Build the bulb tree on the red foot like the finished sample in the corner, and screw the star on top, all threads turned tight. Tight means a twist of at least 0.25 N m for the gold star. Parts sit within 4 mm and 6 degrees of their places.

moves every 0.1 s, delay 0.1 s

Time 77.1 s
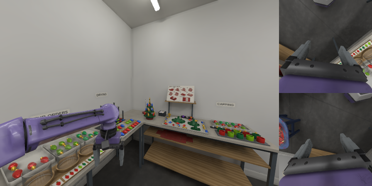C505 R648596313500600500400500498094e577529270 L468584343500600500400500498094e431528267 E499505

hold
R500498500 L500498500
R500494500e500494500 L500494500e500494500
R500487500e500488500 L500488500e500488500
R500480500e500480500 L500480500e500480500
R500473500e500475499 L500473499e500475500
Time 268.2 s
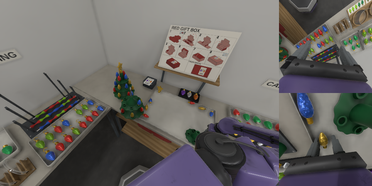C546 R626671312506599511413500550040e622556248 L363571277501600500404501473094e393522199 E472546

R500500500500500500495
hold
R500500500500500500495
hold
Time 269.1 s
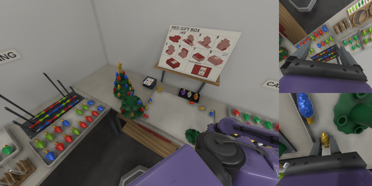C546 R626671311506599511413500550028e622555247 L363571277501600500404500473094e392522199 E472546

R490444505498501508500e488478478
R478436509496502516500e489481481
R466436514493503524500e494489491
R454444519491503531500
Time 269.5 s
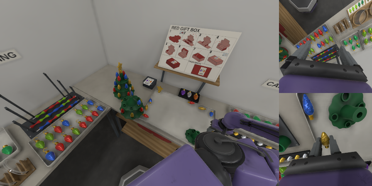C546 R623655313498600508415494552028e619549242 L363571277501600500404500473094e392522199 E472546

R447453524489504536500
R442461526487504538500
R440467528486504538500
R438472528484504538500
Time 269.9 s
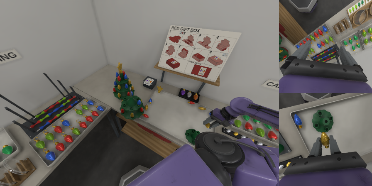C546 R607641320463593498423471558028e621550249 L363571277501600500404501473094e392522199 E472546

R436476529483504537500
R434479529481505535500
R433481530480506534500
R432483531479506531500
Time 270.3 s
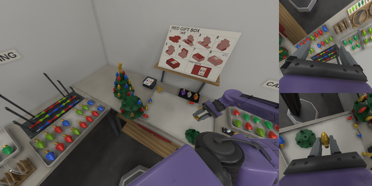C546 R590634327434574487438457566028e624555260 L363571277501600500404501473094e392522199 E472546

R431484532478507530500
R429486533477508527500
R427487534476509524500
R425489535476510521500
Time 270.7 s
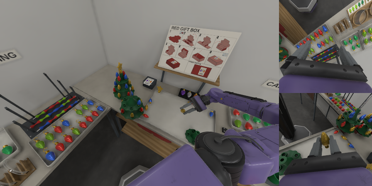C546 R567629338412542478459458581028e623565280 L363571277501600500404501473094e392522199 E472546

R424490535476512518500
R423492536477514515500
R423493537478516512500
R422495537479519508500
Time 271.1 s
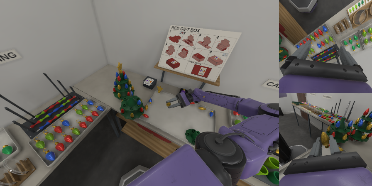C546 R544626349404519481476474594028e619572294 L363571277500600500404500473094e392522199 E472546

R421497538481521505500
R421499538484524502500
R423501538487525500500
R429503535490526498500
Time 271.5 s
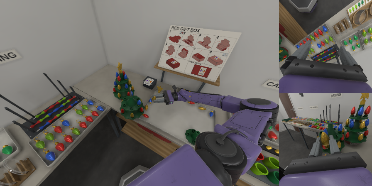C546 R523625359401510496495490599028e615576301 L363571277500600500404500473094e392522199 E472546

R438506530493524497500
R453509523496520497500
R467511516498515497500
R481510509
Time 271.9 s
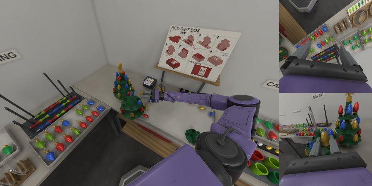C546 R501626370403512521521500598028e608580310 L363571277501600500404500473094e392522199 E472546

R491508504
R497504502500502499500
hold
R500501500
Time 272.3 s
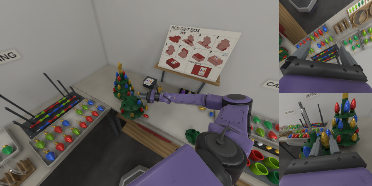C546 R497628372405513527527500596028e607581311 L363571277501600500404500473094e392522199 E472546

hold
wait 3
R501501499500500499500
R502502499
R502504499
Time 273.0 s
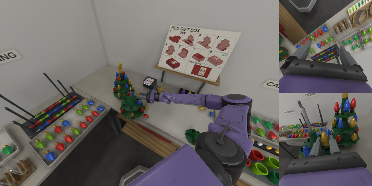C546 R497629372405514527527500596028e607581311 L363571277501600500404501473094e392522199 E472546

R501506499
R501507500
R500508500
R500508500
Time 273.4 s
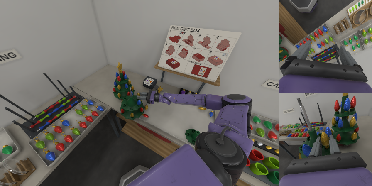C546 R498630372405514527527500596028e607581311 L363571277501600500404501473094e392522199 E472546

R500508500
R501509500
R501509500
hold
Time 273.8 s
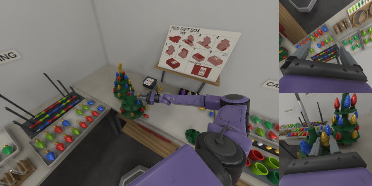C546 R498633372405514527527500596028e606582312 L363571277501600500404501473094e392522199 E472546

hold
hold
hold
hold
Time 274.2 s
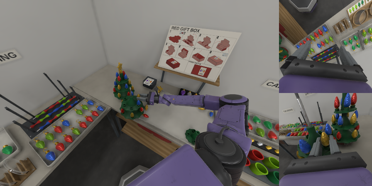C546 R498634372405514527527500596028e606582312 L363571277501600500404501473094e392522199 E472546

hold
hold
hold
hold
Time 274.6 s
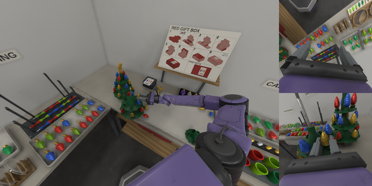C546 R498634372405514527527500596028e606582312 L363571277501600500404501473094e392522199 E472546

hold
hold
hold
hold
